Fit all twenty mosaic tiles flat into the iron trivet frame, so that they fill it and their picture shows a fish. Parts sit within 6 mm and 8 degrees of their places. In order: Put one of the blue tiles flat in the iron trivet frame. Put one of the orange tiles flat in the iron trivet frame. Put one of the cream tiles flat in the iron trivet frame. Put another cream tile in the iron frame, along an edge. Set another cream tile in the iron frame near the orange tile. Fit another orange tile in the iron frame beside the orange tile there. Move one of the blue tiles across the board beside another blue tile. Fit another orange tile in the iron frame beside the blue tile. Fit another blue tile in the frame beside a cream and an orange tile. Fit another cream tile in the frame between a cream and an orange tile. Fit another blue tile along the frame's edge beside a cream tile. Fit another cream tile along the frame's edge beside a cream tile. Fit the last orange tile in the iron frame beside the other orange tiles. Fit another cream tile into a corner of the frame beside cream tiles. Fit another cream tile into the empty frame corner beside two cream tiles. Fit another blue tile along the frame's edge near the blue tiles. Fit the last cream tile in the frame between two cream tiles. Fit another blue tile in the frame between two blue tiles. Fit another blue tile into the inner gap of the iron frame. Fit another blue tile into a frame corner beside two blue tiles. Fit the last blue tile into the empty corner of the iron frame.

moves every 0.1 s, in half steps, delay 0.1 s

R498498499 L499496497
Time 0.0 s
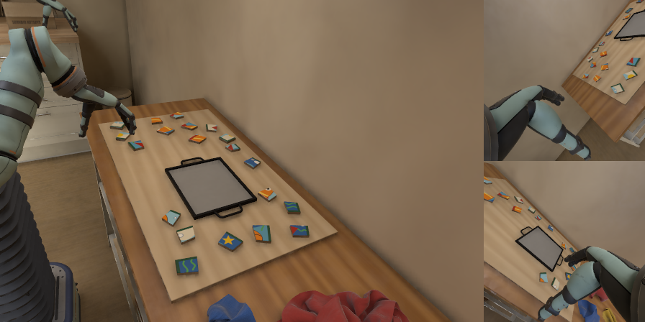C533 R435588404500600500592500540080t513490603i518589604m503590605e399589337 L343571554500600500408500460080t513510603i518411604m503411605e256561548

R498502499e502480480 L498502499
R499516497e504452452 L498516499e495504497
R499532497e507444442 L499532497e493512496
R501544498e504454450 L501542498500500500500e496528498
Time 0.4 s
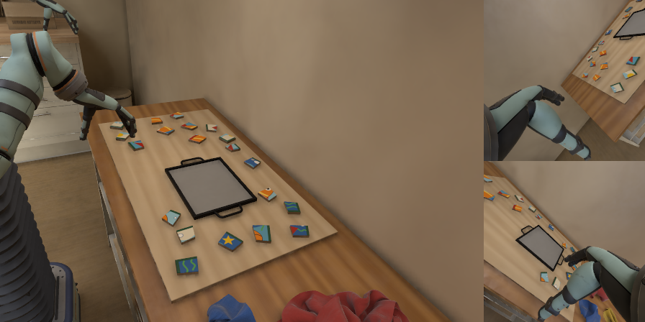C533 R435591404500600499592500540080t513490603i518589604m503590605e400584332 L343574554500600500408500460080t513510603i518411604m503411605e256561548

R501552498e502466462 L503550499e498540499
R501550498502500501500e501482473 L500550500e499544497
R498542499e502494483 L496544498e501544498
R496536498e504498489 L496538498500500500500e503542499
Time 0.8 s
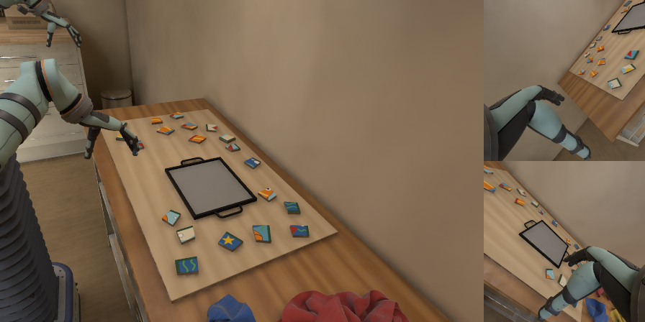C533 R435603404499600500592501539080t513490603i518589604m503590605e400577324 L344586555499600500408499460080t513510603i518411604m503411605e255570547

R496538498e503500490 L496540498e503544499
R497538496e502502492 L496538498e501544498
R497528496e501500494 L496528498e503538499
R496512498e500494496 L496514498e500526500
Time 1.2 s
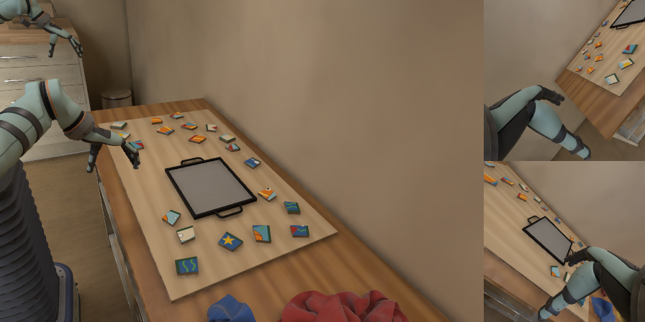C533 R435612404499600500592501540080t513490603i518589604m503590605e401577321 L344595555499600500408499460080t513510603i518411604m503411605e255580546

Re498488499 L496500495501500498500e501508498
hold
L496498498
hold
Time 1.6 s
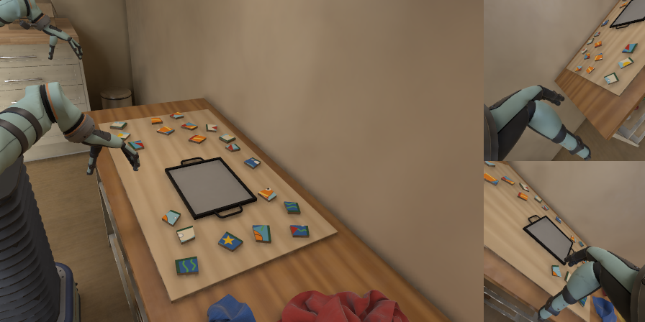C533 R435613404500600500592500540080t513490603i518589604m503590605e400575320 L343596554500600500408500460080t513510603i518411604m503411605e255583546

hold
R501498498 L500498500
R499496497501500498500e500502500 L498496499e504502502
R496494498e502506501 Le505510503
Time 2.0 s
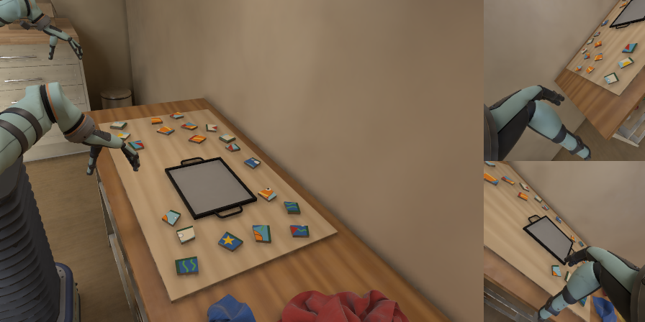C533 R435613404500600500592500540080t513490603i518589604m503590605e400575321 L343596554500600500408500460080t513510603i518411604m503411605e255583546

Re504510502 L496496498e510516503
Re505512503 Le513520505
Re504514502 Le517524507
Re504514502 L499494497e517524507
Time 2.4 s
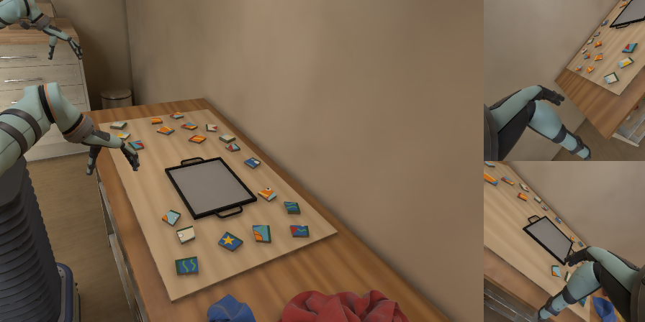C533 R435612404500600500592500540080t513490603i518589604m503590605e401577321 L343596554500600500408500460080t513510603i518411604m503411605e256587547

Re504518505 Le519528508
Re504518505 L496496498e519526508
R498498499e504520505 Le519524508
Re504520505 L498498499e519520508
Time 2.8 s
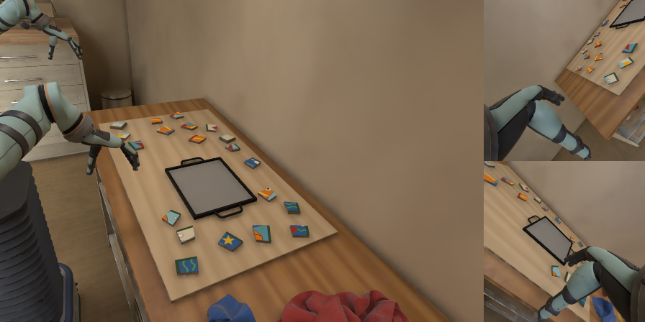C533 R435612404500600500592500540080t513490603i518589604m503590605e401580321 L343596554500600500408500460080t513510603i518411604m503411605e260592548

R499500497e504520505 Le517516507
Re504514505 L499500497e511510504
Le506504501
hold
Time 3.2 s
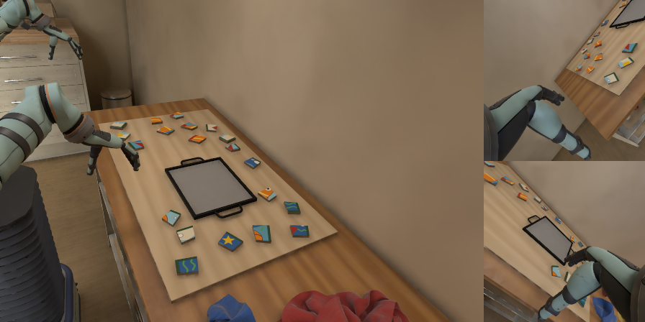C533 R435613404500600500592500540080t513490603i518589604m503590605e401583321 L343596554500600500408500460080t513510603i518411604m503411605e263597549

L498498499
hold
hold
hold
B503497501
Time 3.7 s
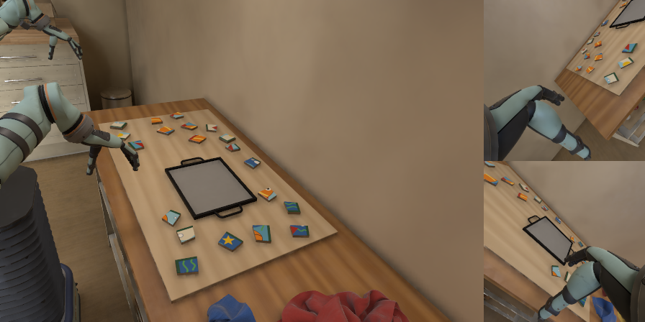C533 R435613404500600500592500540080t513490603i518589604m503590605e401584321 L343596554500600500408500460080t513510603i518411604m503411605e263597549

B510488504
B519478508
B528470511
B535463514
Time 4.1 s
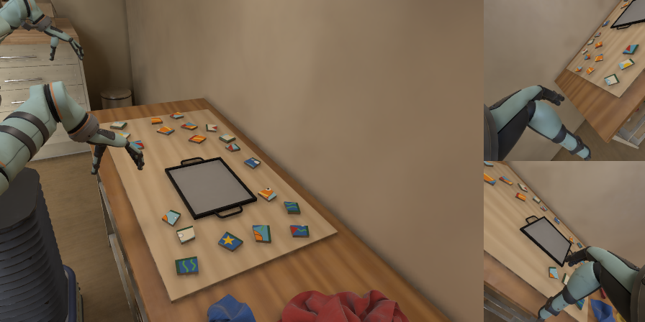C533 R440612403501600500591499541080t513490603i518589604m503590605e408584320 L346596553501600500409501459080t513510603i518411604m503411605e268596546

R505502496499500502500 B538458516
B540456516
B540456516
B537459515
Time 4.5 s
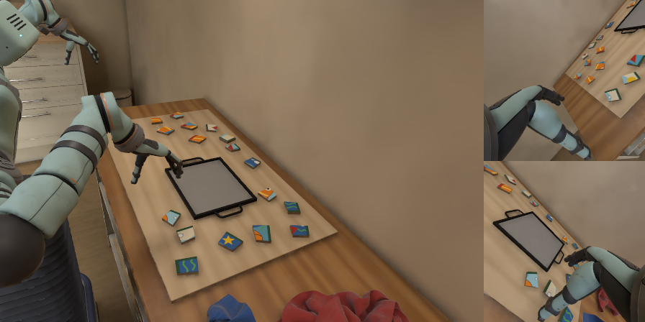C533 R464613399500600500589500545080t513490603i518589604m503590605e436584315 L364596544500600500411500455080t513510603i518411604m503411605e284597534

B532465513
B525472510
B516481506
B507492503
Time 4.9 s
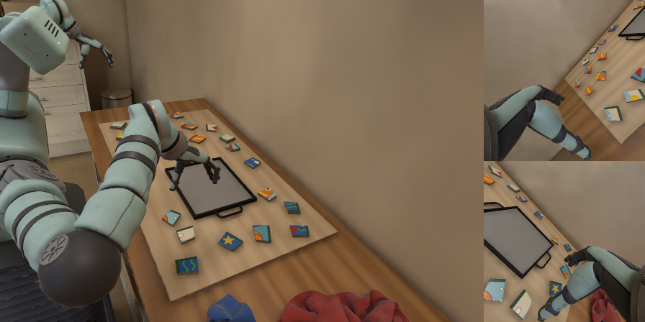C533 R485613396499600500587501549080t513490603i518589604m503590605e459584312 L379596537500600501413500451080t513510603i518411604m503411605e299597524

hold
R491494504
hold
hold
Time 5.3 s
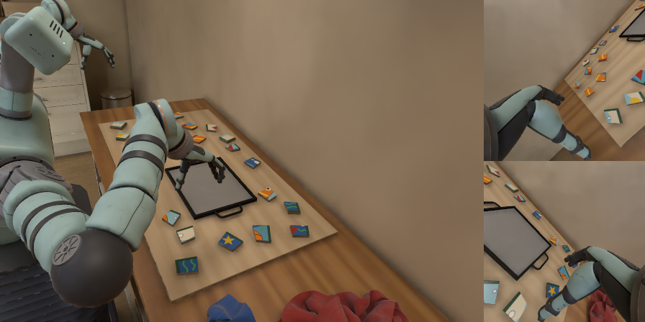C533 R486612396500600500587500549080t513490603i518589604m503590605e462584311 L379596537500600500413500451080t513510603i518411604m503411605e301597523

hold
hold
hold
hold
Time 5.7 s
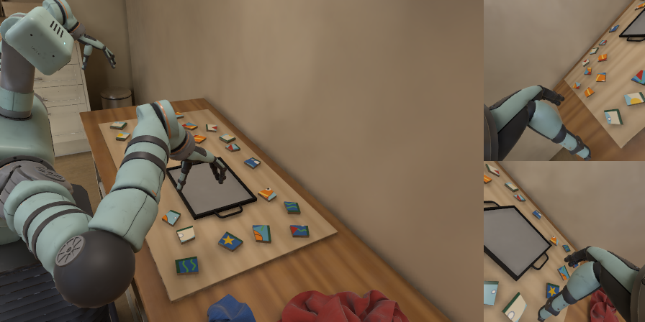C533 R487613396500600500587500549080t513490603i518589604m503590605e463584311 L381596537500600500413500451080t513510603i518411604m503411605e301597523

hold
hold
Rm500497500
Ri498500500m500480498
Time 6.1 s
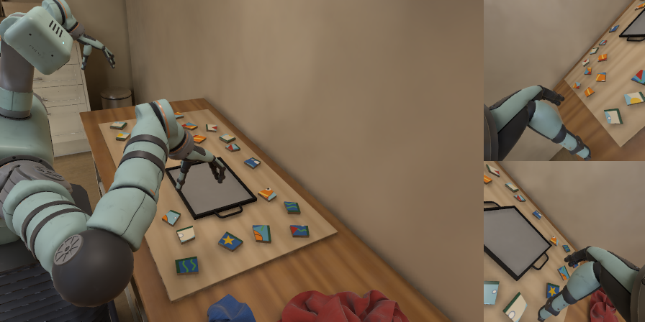C533 R487613396500600500587500549080t513490603i518589604m503590605e463584311 L380596537500600500413500451080t513510603i518411604m503411605e301597523

Ri496500500m500457483
Ri495500500m501452463
Rm502469463
Rm502488476
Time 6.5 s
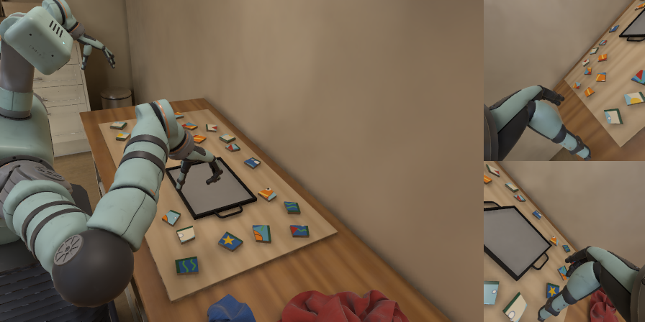C533 R487613396500600500587500549066t513490603i514589604m503549590e463584311 L380596537500600500413500451080t513510603i518411604m503411605e301597523

hold
Rm500499495
hold
R499498497500502500500
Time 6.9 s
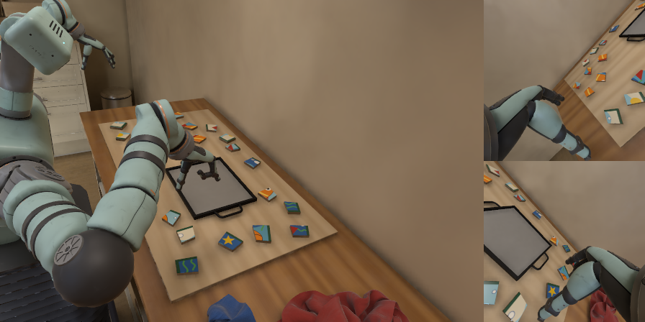C533 R487613396500600500587500549060t513490603i513587604m505537566e463584311 L380596537500600500413500451080t513510603i518411604m503411605e301597523

R505504498502510505500
R513514498503520511500e513508509
R522522498502532513500e517502514
R527530496501542514500e523506520
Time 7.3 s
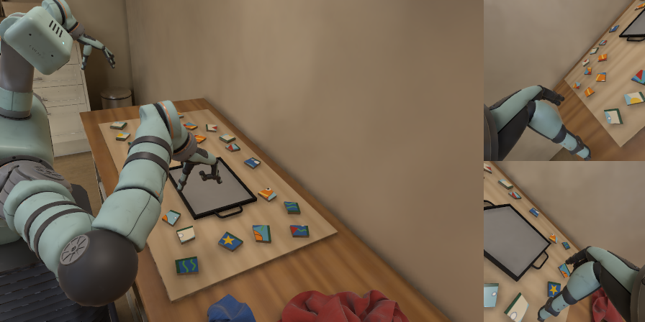C533 R488615396496600501591504542060t513490603i513587604m505537563e464585312 L380596537500600500413500451080t513510603i518411604m503411605e301597523

R532536495501550514500e525504525
R535540494498556512500e528500529
R537538491496560507500e527494538
R539536487493560501500e524486536
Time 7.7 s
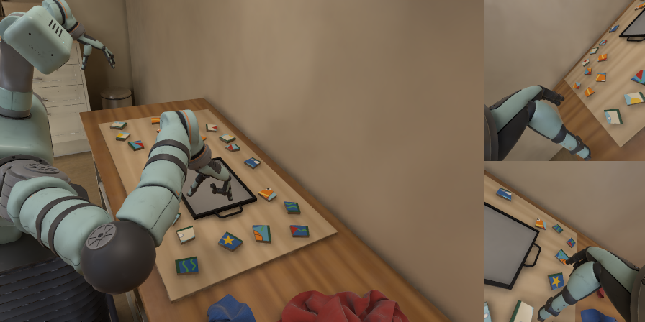C533 R495623396485599505599514506060t513490603i513587604m505537563e469585318 L380596537500600500413500451080t513510603i518411604m503411605e301597523

R539530483490558492500e523486538
R537522479489552487500e519484536
R531514476490544485500e514482533
R526508478492536486500e511484526
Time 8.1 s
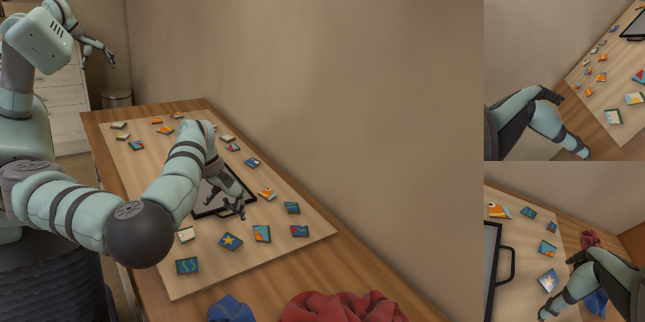C533 R504630392491599504592510463060t513490603i513587604m505537563e473582325 L380596537500600500413500451080t513510603i518411604m503411605e301597523

R519504483493526487500e508490518
R510500490e504492514
R503498495499504497500
R499496497
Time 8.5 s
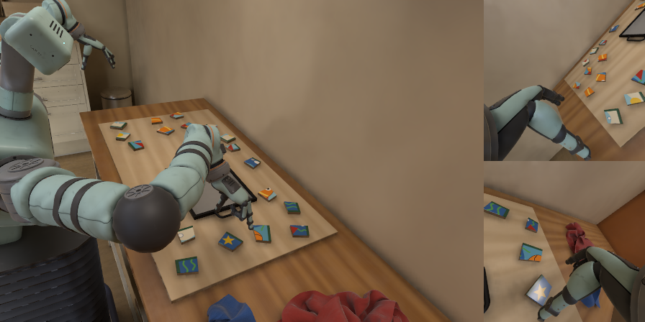C533 R509632389500600500584501445060t513490603i513587604m505537563e475579329 L380596537500600500413500451080t513510603i518411604m503411605e301597523

hold
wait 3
R496496498
hold
R497496496
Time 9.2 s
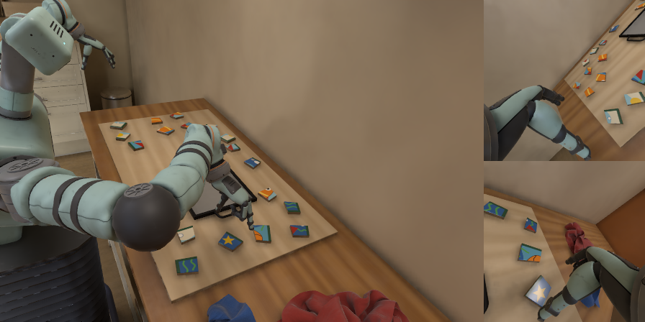C533 R509632389500600500583500445060t513490603i513587604m505537563e475578329 L380596537500600500413500451080t513510603i518411604m503411605e301597523

hold
hold
R498502499i500499500
R498526499t500506501i500494500
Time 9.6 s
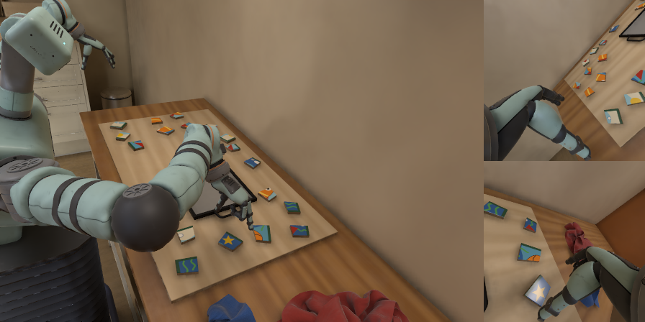C533 R509631388500600500583500445060t513490603i513587604m505537563e474578328 L380596537500600500413500451080t513510603i518411604m503411605e301597523

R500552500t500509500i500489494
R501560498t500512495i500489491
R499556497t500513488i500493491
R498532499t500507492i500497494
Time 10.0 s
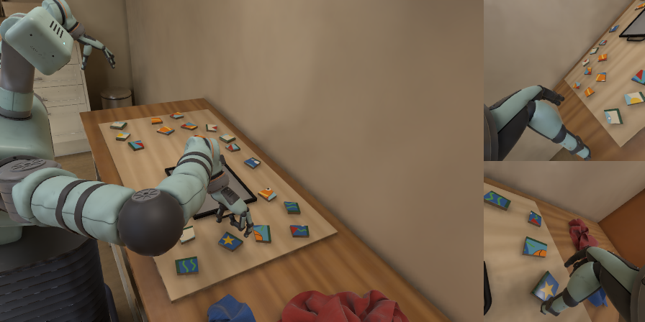C533 R509641389500600500583500445045t513498603i513575601m505537563e476582329 L380596537500600500413500451080t513510603i518411604m503411605e301597523

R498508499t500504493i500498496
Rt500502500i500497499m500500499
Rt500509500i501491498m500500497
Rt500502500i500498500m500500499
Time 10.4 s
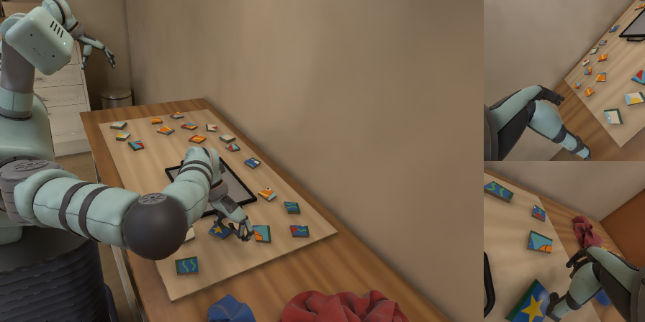C533 R509646389500600500583500445034t513507594i513571594m505537563e477584330 L380596537500600500413500451080t513510603i518411604m503411605e301597523

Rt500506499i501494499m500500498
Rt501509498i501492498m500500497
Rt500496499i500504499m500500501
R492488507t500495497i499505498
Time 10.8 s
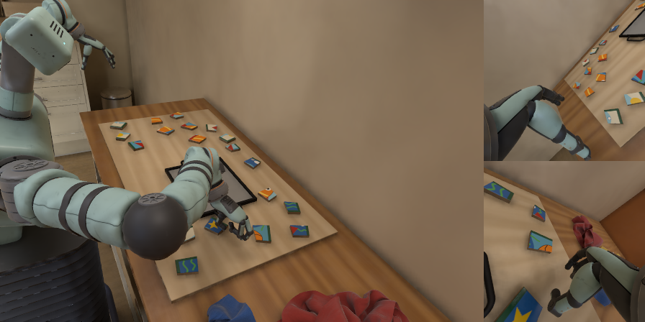C533 R509646389500600500583500445024t513514594i514563593m505537560e477584330 L380596537500600500413500451080t513510603i518411604m503411605e301597523

R483478518498498499500t499492498i499509500
R468482537498496499500
R454496555500494500500e519482556
R459508550500494500500e515468560
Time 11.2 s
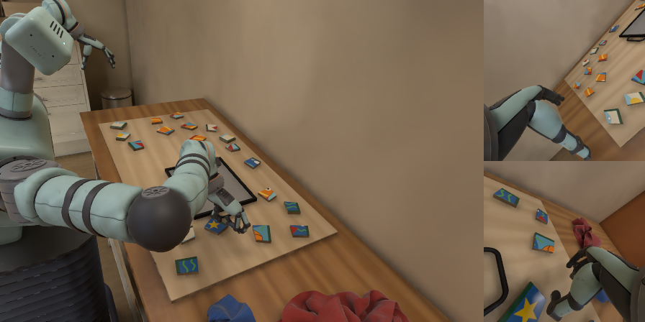C533 R506643393500600500584499446032t513509592i513570592m505537562e479582334 L380596537500600500413500451080t513510603i518411604m503411605e301597523

R473514533e505456553
R486508513e501472532
R496500503e500492512
R499498497e501498503
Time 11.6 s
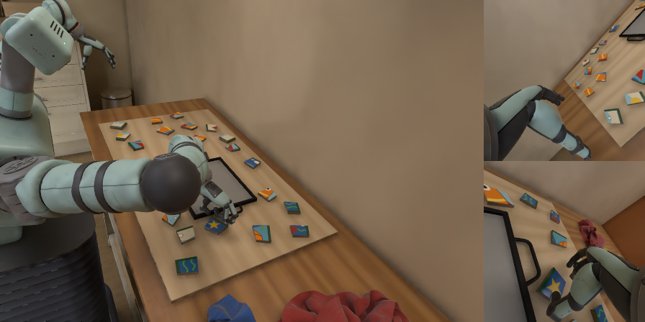C533 R499646402501600499585499448033t513508592i513571593m505537562e480575344 L380597537500600500413500451080t513510603i518411604m503411605e301597523

hold
R499498497
R495508497e500492509
R490518497e496472520
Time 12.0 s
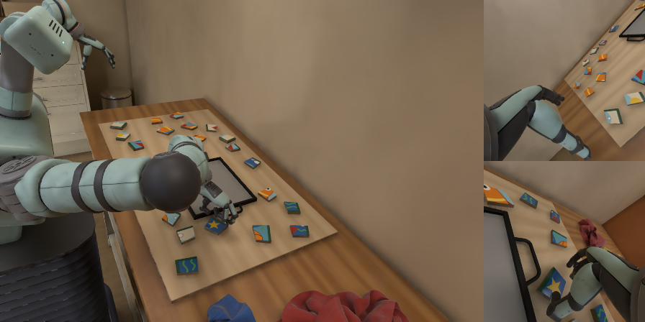C533 R499646401500600499585499448033t513508592i513571593m505537562e480574345 L380596537500600500413500451080t513510603i518411604m503411605e301597523

R492514498e496474520
Re499490511
hold
hold
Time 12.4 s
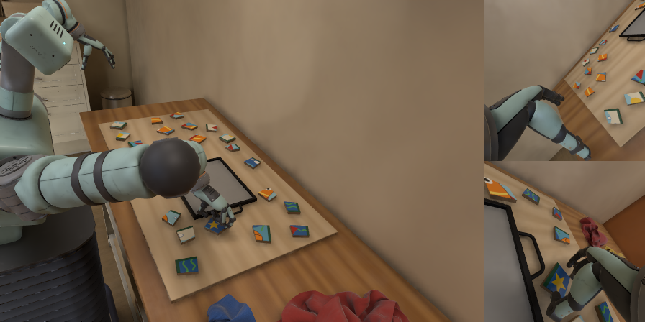C533 R498649401500600499585499448033t513508592i513571593m505537562e479570348 L380596537500600500413500451080t513510603i518411604m503411605e301597523

R497506496502500501500
R499510497e502500505
R499510497e501498510
R499506497t500503499i500497499e500496512
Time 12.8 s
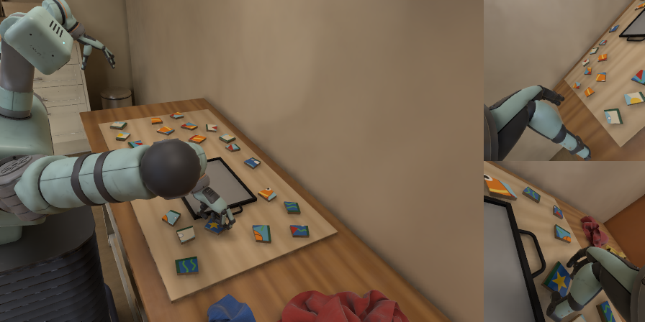C533 R498650401500600500585500448033t513508592i513571593m505537562e479570348 L380596537500600500413500451080t513510603i518411604m503411605e301597523

R499502497t500505499i500495499
hold
Rt501503499i501496499
Rt501505500i501495500
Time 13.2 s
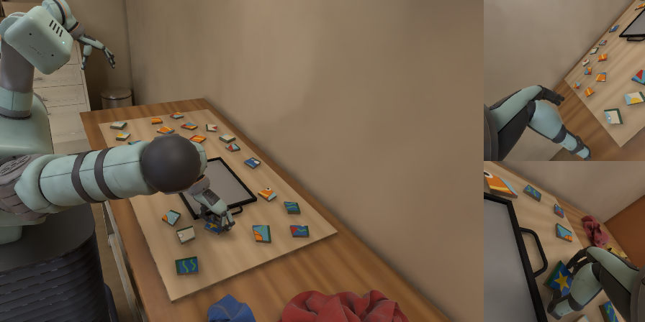C533 R498652401500600500585500448027t513512591i513567592m505537562e479569349 L380596537500600500413500451080t513510603i518411604m503411605e301597523

Rt500501500i500498500
Rt500504499i500496499m500500499
Rt500506499i500495498m500500497
Rt500507499i501494498
Ri501492498m500500497
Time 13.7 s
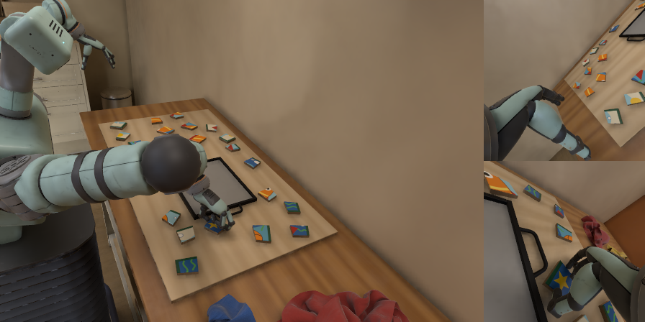C533 R498652401500600500585500448026t513512591i513567592m505537560e479569349 L380596537500600500413500451080t513510603i518411604m503411605e301597523

Rm500500497
R498496499
hold
R499496497m500500498
R499494497
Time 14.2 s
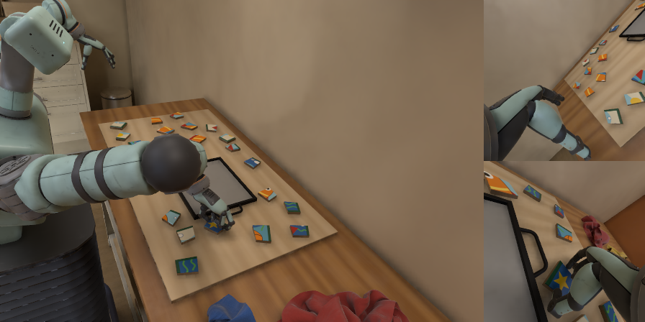C533 R498651401500600500585500448027t513512591i513566592m505537557e479569349 L380596537500600500413500451080t513510603i518411604m503411605e301597523

hold
R499492497i501493498m501500498
R499488497
R498484499500498500500
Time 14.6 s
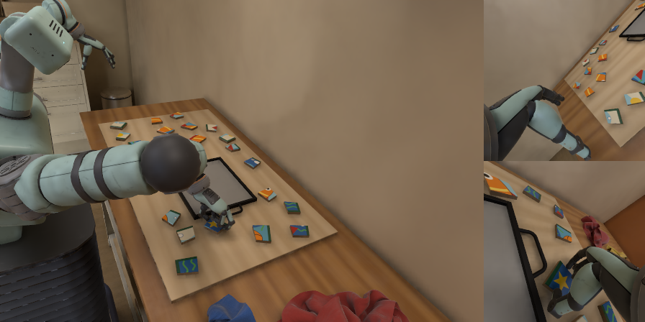C533 R498651401500600500585500448027t513512591i513566592m505537555e479569349 L380596537500600500413500451080t513510603i518411604m503411605e301597523

R495478504500490500500m500501498
R490472510500480500500
R485470519500466500500
R481472526500452500500
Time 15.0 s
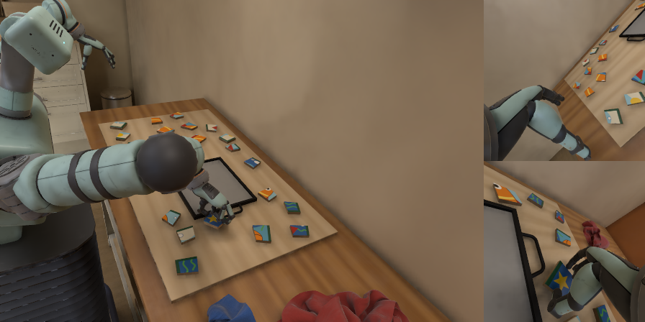C533 R497646403500600500589500455027t513512591i513566592m506538553e478567347 L380596537500600500413500451080t513510603i518411604m503411605e301597523

R478476531500442500500
R476482532502440501500
R477490533502442501500
R477496533500442500500
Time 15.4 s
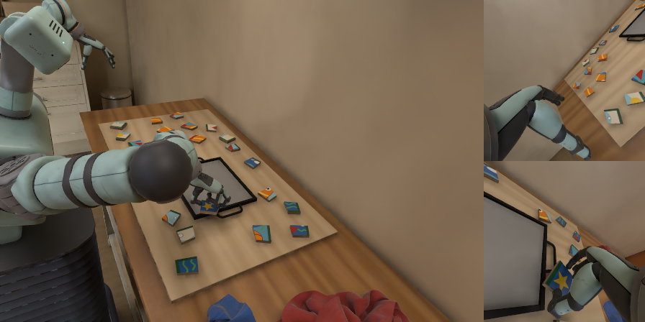C533 R493642410500600500600500495027t513512591i513566592m506538552e477569342 L380596537500600500413500451080t513510603i518411604m503411605e301597523

R476498535500440500500
R476498535502440501500
R476498532502440501500
R476498532502440501500
